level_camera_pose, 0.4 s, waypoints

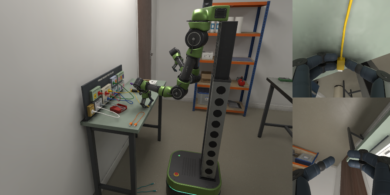R 336 492 1986, -2 95 30, -96 7 -29, 26, tips 0 -22 130, 12 21 131, -12 21 131. L 10 685 1478, 8 99 -8, 74 0 67, 15, tips 0 16 127, 12 -16 129, -12 -16 129. Base. Camera 1544, 0 37 93, 100 0 0
R584623746498595530404507471026t500500500i500500500m500500500 L502671620508599492574500567015t500500500i500500500m500500500 B500500500

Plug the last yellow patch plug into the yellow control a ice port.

Rm500501500 L502672619508599491574500568000t500491495i500508498m500509497
